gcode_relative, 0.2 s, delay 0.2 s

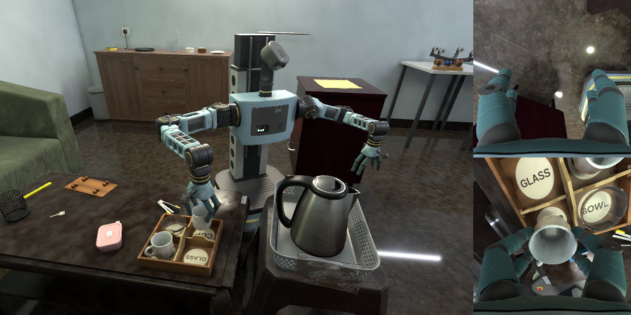R 484 -437 533, 0 0 -100, -75 -66 0, 51, tips 19 -33 131, 19 35 131, -19 33 131, -19 -32 131. L 354 445 463, 0 0 -100, 0 -100 0, 112, tips 19 66 131, 19 -66 131, -19 -66 131, -19 66 131. Base. Camera 1157 -583 1117, -82 33 -47, 36 93 2

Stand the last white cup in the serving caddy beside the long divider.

T1 G91 G1 X-0.1 Y0.0 Z-13.9 A0.0 B0.0 C0.0 S36.2
